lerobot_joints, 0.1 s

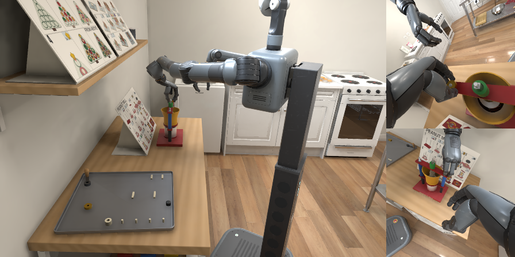R joints 24 72 -20 116 88 -73 13, 513 -255 274, -32 13 -94, 83 51 -21, 40, tips 17 18 124, 26 75 125, 6 75 124, -15 75 121. L joints 80 9 -57 34 106 -80 -78, 633 -74 226, 0 -1 -100, 37 93 -1, 20, tips 17 -28 123, 25 -64 124, 6 -65 124, -14 -43 57. Torso joints 841. Base. Camera -257 1271 739, 44 -81 -40, -87 -49 3
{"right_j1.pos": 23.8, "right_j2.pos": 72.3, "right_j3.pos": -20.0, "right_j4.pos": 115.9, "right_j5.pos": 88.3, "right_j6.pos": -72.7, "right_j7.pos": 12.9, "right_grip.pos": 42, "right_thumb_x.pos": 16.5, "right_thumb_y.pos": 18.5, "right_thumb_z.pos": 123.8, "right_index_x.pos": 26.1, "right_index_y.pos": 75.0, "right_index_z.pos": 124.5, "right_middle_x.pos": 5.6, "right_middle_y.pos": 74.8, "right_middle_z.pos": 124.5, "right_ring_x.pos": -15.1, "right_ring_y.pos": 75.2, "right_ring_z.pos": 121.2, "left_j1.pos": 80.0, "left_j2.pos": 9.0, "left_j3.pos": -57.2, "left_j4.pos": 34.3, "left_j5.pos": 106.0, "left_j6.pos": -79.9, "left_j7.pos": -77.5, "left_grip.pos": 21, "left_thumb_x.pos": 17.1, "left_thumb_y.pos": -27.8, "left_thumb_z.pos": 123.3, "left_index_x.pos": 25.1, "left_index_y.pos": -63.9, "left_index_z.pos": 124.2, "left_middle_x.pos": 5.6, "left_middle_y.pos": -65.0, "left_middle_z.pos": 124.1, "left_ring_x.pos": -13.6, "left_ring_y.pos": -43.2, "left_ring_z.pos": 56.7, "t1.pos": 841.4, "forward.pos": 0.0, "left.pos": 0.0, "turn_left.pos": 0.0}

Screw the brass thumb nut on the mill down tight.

{"right_j1.pos": 23.9, "right_j2.pos": 72.2, "right_j3.pos": -20.1, "right_j4.pos": 115.7, "right_j5.pos": 88.2, "right_j6.pos": -72.8, "right_j7.pos": 12.8, "right_grip.pos": 42, "right_thumb_x.pos": 16.6, "right_thumb_y.pos": 18.2, "right_thumb_z.pos": 123.9, "right_index_x.pos": 26.0, "right_index_y.pos": 75.5, "right_index_z.pos": 124.7, "right_middle_x.pos": 5.6, "right_middle_y.pos": 74.5, "right_middle_z.pos": 124.2, "right_ring_x.pos": -15.5, "right_ring_y.pos": 75.5, "right_ring_z.pos": 121.2, "left_j1.pos": 80.2, "left_j2.pos": 8.6, "left_j3.pos": -57.1, "left_j4.pos": 33.4, "left_j5.pos": 106.0, "left_j6.pos": -80.1, "left_j7.pos": -77.8, "left_grip.pos": 6, "left_thumb_x.pos": 17.3, "left_thumb_y.pos": -43.7, "left_thumb_z.pos": 118.6, "left_index_x.pos": 24.6, "left_index_y.pos": -57.4, "left_index_z.pos": 122.2, "left_middle_x.pos": 5.6, "left_middle_y.pos": -57.6, "left_middle_z.pos": 121.0, "left_ring_x.pos": -13.5, "left_ring_y.pos": -43.3, "left_ring_z.pos": 56.7, "t1.pos": 841.4, "forward.pos": 0.0, "left.pos": 0.0, "turn_left.pos": 0.0}
